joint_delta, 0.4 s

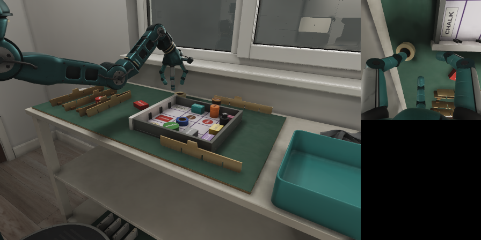R joints 9 65 63 -13 -86 -163, 702 -123 99, 7 0 -100, -87 50 -6, 72, tips 0 -43 152, 39 23 152, -39 23 152. Torso joints 427. Base. Camera -162 -692 407, 77 47 -43, 53 -85 1

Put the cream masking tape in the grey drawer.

R501496480499545510494t500502500i497499500m503499500 B500500500
